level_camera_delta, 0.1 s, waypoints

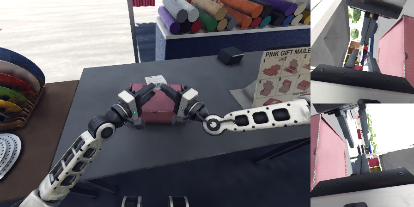R 34 319 342, -67 -2 74, 0 -100 -3, 0. L -14 319 331, 67 -2 74, -1 100 3, 30. Base. Head 0 50. Camera 516, 0 77 64, 100 0 0

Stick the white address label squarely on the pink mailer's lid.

R500500500500499500501 L494500494500500500500 B499500500 E500499
